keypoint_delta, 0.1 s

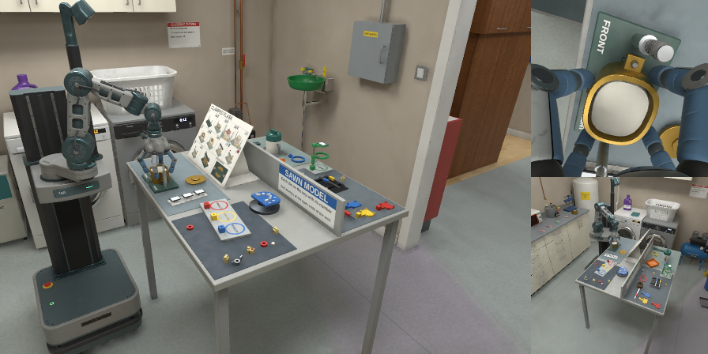R -456 720 1534, 0 100 1, 100 0 7, 86, tips 0 -53 157, 57 0 157, 0 52 157, -57 0 157. Base. Camera 1667, 1 44 90, 100 -3 0

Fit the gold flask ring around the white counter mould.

R500500500486500499514500501t500494500i503500500m500507500r496500500 B500500500
